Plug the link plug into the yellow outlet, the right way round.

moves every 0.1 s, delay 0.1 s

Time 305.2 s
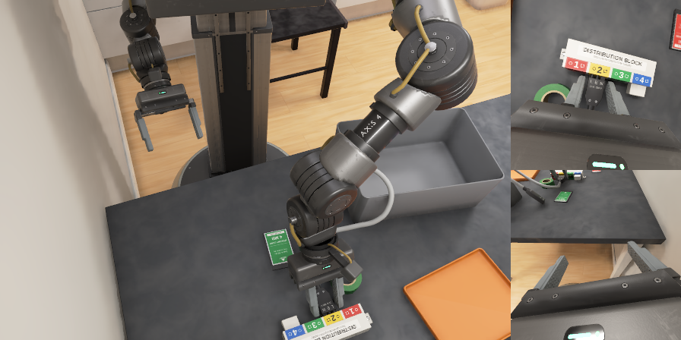C555 R455691406532550419413482455110e424638522 L534701315517586452406500466039e565602370

L491503526
L492502525500501500488
L494502517
L497502511
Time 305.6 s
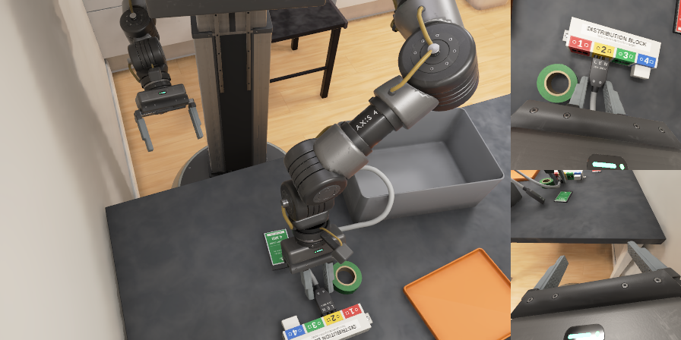C555 R455691406532550419413482455110e424638522 L531702324516586452405500467024e566603370

hold
hold
L500500500
L499500500500500500476
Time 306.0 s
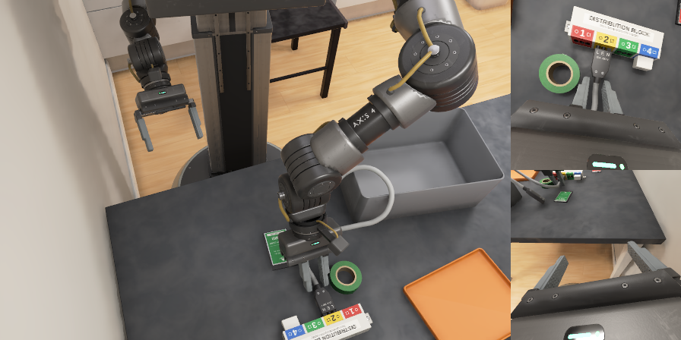C555 R455691406532550419413482455110e424638522 L530702326517586452405500467024e566603370

hold
hold
hold
hold
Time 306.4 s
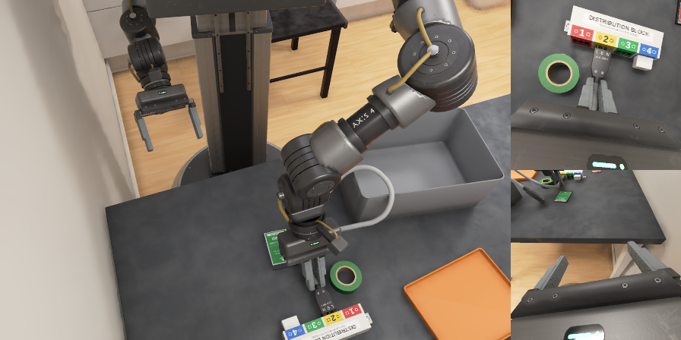C555 R455691406532550419413482455110e424638522 L530702326517586452405500467011e566603370

hold
L501500498
L502500495499500500500
L503500491
L505500488498500499500
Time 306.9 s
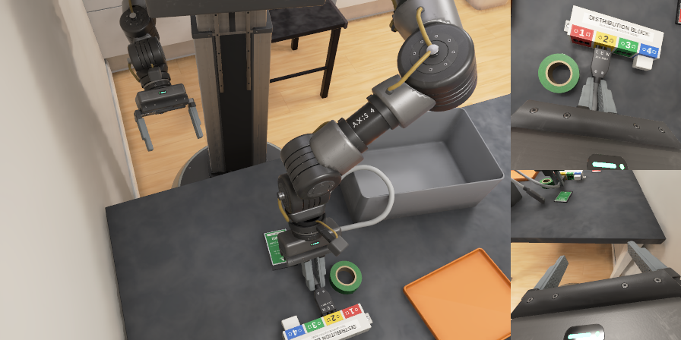C555 R455691406532550419413482455110e424638522 L530702326516586452405500467011e566603370

L506500485
L507500483497500499500
L508499481496499499500
L509499479495499499500
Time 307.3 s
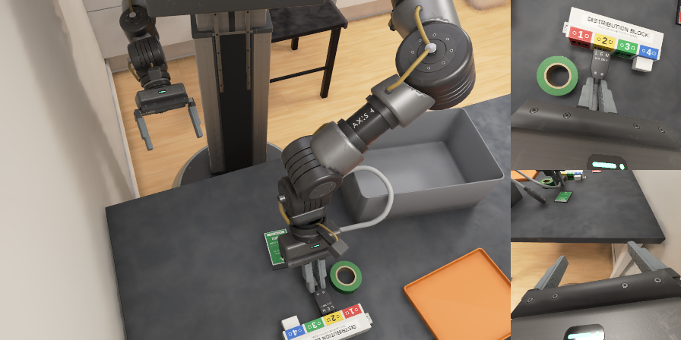C555 R455691407532550419413482455110e424638522 L530703325516586452405500468011e566604371

L509499477
L509499478
L509499479
hold
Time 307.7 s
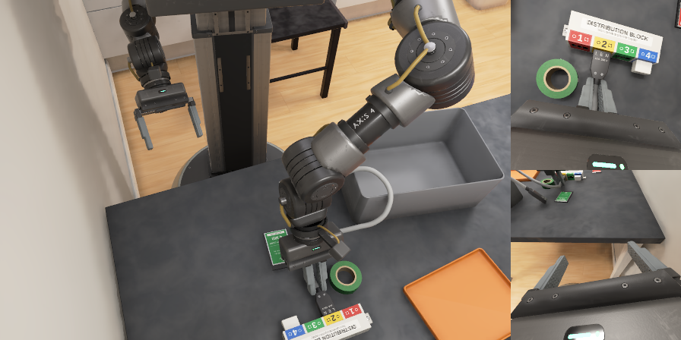C555 R455691407532549419413482455110e424638522 L531703324516586452405500468011e566604371

hold
L507499485496499499500e499496499
L505499491497499499500
L503499496498500500500
L501500500499500500500
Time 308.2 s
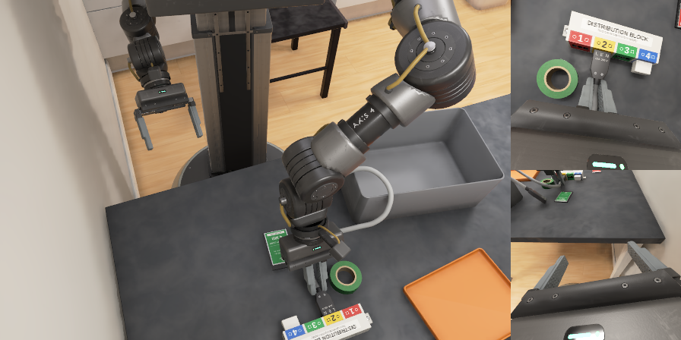C555 R455691406532550419413482455110e424638522 L531702324517586452406500467011e566603370

L500500502500500500500
L500500503
L499500504
hold
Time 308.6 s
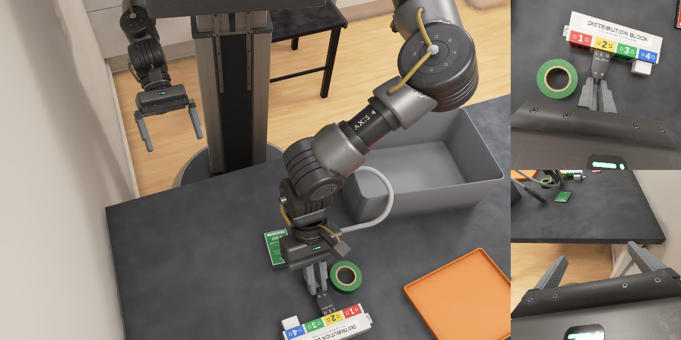C555 R455691406532550419413482455110e424638522 L531702324516586452406500467011e566603370

hold
L500500502
L501500500500500500531
hold
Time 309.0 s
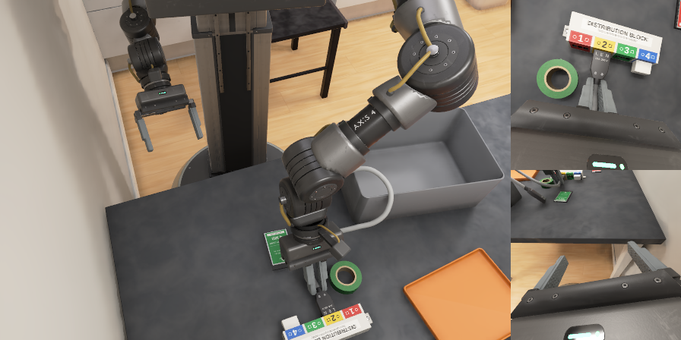C555 R455691406532550419413482455110e424638522 L531702324516586452405500467011e566603370

hold
hold
hold
hold
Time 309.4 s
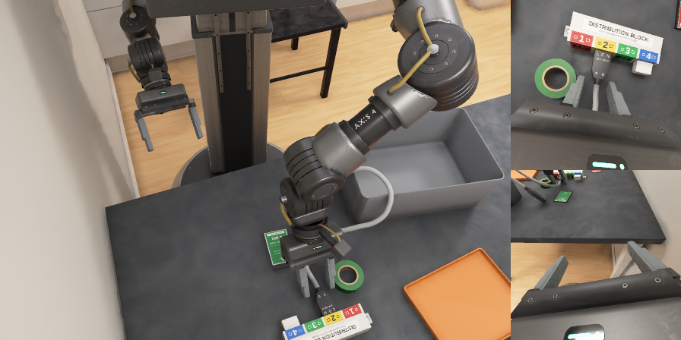C555 R455691406532550419413482455110e424638522 L531702324517586452406500467042e566603370

L499498501500500500517
L499490503
L498481506500500500513
L496470512
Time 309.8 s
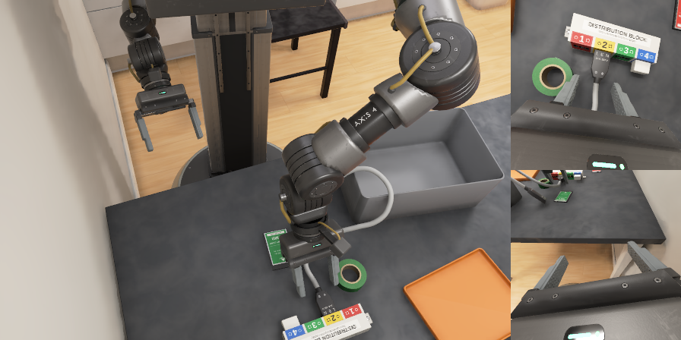C555 R455691406532550419413482455110e424638522 L531699325517586452405500467069e567600370

L493464518501500500508
L492462523e498473496
L492464524e495473496
L492470522e489473497
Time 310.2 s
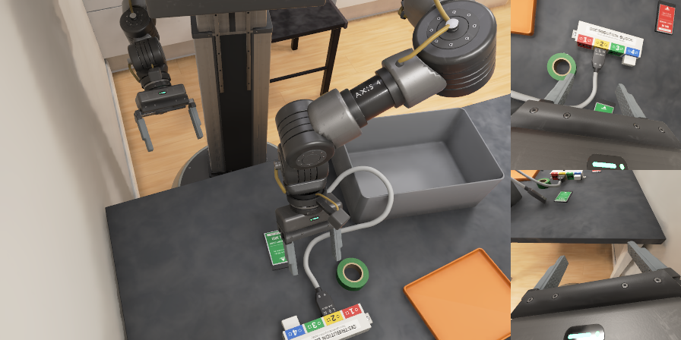C555 R455691406532550419413482455110e424638522 L528684333516586452405500468077e567591368

L494478517e489474496
L497489510e490482498
L499496504
hold
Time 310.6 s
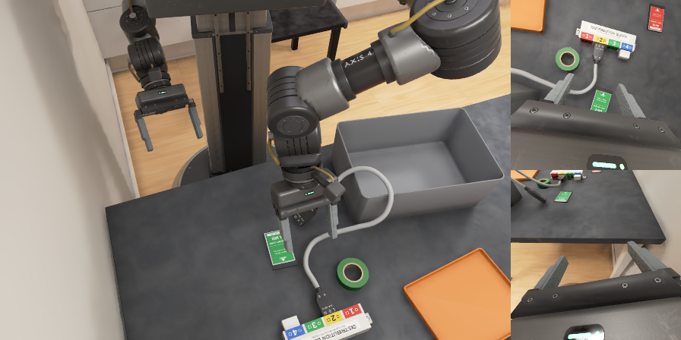C555 R455691406532550419413482455110e424638522 L526679338516586452405500467077e564583368

hold
hold
hold
hold
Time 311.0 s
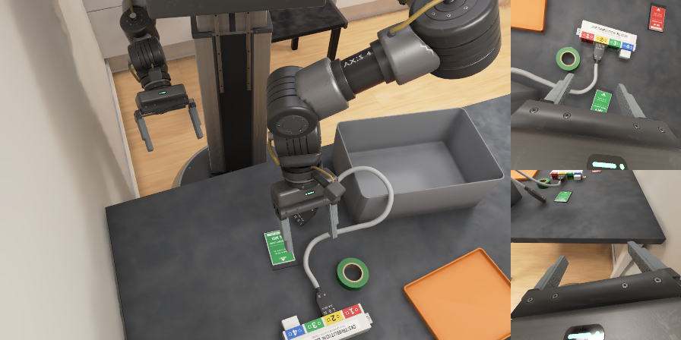C555 R455691406532550419413482455110e424638522 L526679338517586452405500467077e564583368

hold
hold
hold
hold
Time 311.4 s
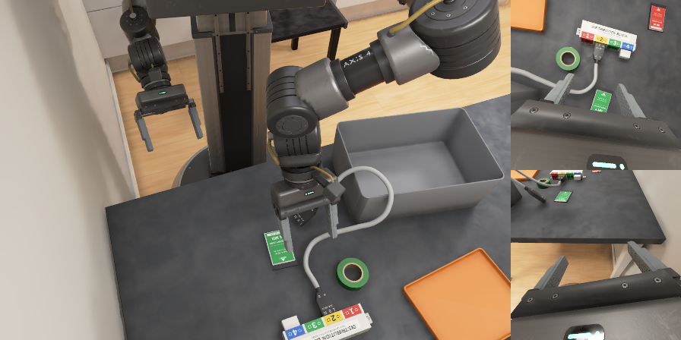C555 R455691406532550419413482455110e424638522 L526679338517586452405500467077e564583368

hold
hold
hold
hold
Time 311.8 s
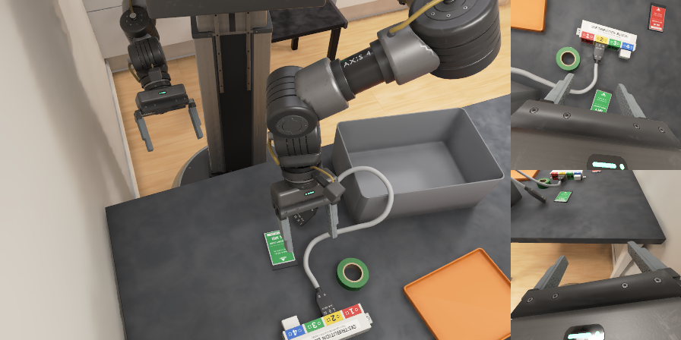C555 R455691406532550419413482455110e424638522 L526679338517586452405500467077e564583368

done
